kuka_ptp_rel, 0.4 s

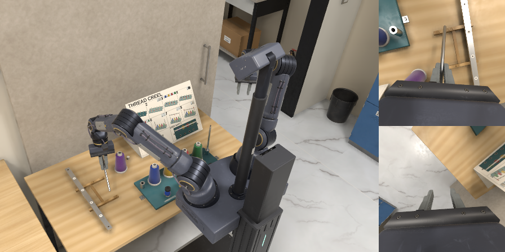R joints -10 9 -36 96 -14 68 19, 387 -410 281, 0 0 -100, 64 77 0, 43. L joints 23 44 8 78 -36 71 -16, 473 396 109, -28 9 -96, 31 95 0, 9. Torso joints 574. Base. Camera -703 925 1436, 57 -51 -64, -62 -78 7

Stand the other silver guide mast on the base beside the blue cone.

R: PTP_REL {A1 0.01, A2 0.05, A3 0.00, A4 -0.03, A5 0.02, A6 0.00, A7 0.00}
L: PTP_REL {A1 4.87, A2 -11.81, A3 5.23, A4 14.08, A5 1.41, A6 -13.23, A7 -9.22}
L: GRIP(0.0)
